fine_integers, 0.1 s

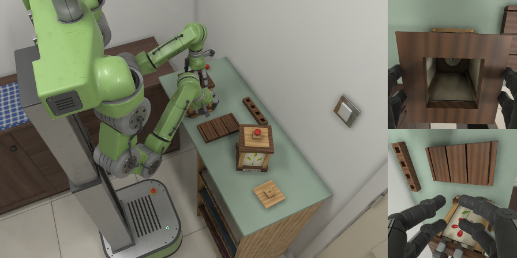R 443 14 181, 44 23 -87, -90 9 -43, 15, tips 18 -16 146, 18 16 146, -18 16 147, -18 -16 147. L 462 188 179, 1 1 -100, 1 -100 -1, 125, tips 18 71 147, 18 -70 147, -18 -70 147, -18 71 147. Base. Camera 45 -779 1188, 23 56 -80, 92 -39 -1
44274,1372,18058,-18265,19015,-1889,1517,1843,-1558,14647,1842,1559,14621,-1842,1585,14662,-1842,-1614,14666,46164,18751,17936,-31334,-217,-179,12501,1842,7128,14748,1842,-6973,14682,-1842,-6997,14700,-1842,7078,14678,0,0,0

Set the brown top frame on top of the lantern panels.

44282,1374,18051,-18269,19017,-1890,1526,1843,-1537,14647,1842,1568,14616,-1842,1615,14672,-1842,-1655,14676,46135,18825,17774,-31288,-143,-292,11030,1842,2135,14966,1842,515,13938,-1842,486,13964,-1842,-534,13911,4,10,1
